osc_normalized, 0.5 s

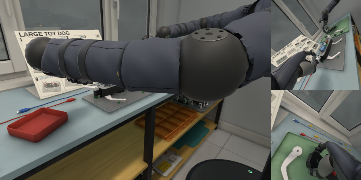R 552 -330 781, 0 0 -100, 70 -71 0, 52, tips 14 11 124, 24 78 125, 6 78 126, -10 44 56, -22 42 51. L 644 219 817, 9 -36 -93, -22 90 -37, 0, tips 33 -78 94, 29 -110 121, 6 -40 64, -10 -38 59, -22 -37 55. Base. Camera 337 670 1024, 27 -89 -37, -96 -29 2

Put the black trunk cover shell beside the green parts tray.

[-0.008, -0.035, -0.224, 0.009, -0.003, -0.018, 0.22, -0.017, -0.153, 0.051, 0.006, 0.080, 0.022, 0.005, 0.075, 0.028, 0.000, 0.000, 0.000, 0.000, 0.000, 0.000, 0.000, 0.000, 0.000, 0.000, 0.000, 0.000, 1.00, 0.000, 0.000, 0.000, 0.000, 0.000, 0.000, 0.000, 0.000, 0.000, 0.000, 0.000, 0.000, 0.000, 0.000, 0.000, 0.000, 0.000, 0.000]
